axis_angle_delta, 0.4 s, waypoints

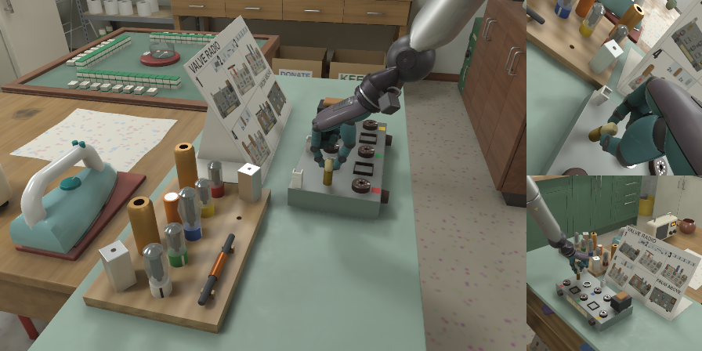R 518 -172 100, 1 0 -100, 100 -1 1, 4, tips 16 34 124, 15 61 125, 7 45 70, -10 41 63, -21 41 56. Base. Camera 476 513 525, 21 -80 -56, -97 -24 -1

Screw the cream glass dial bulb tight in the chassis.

position: 0.0 0.0 0.0; rotation: 0.10 0.52 0.85 0.2; gripper: 0.9; thumb: -0.8 -0.3 0.0; index: 0.8 0.3 0.0; middle: 0.0 0.0 0.0; ring: 0.0 0.0 0.0; little: 0.0 0.0 -0.1
base: 0.0 0.0 0.0
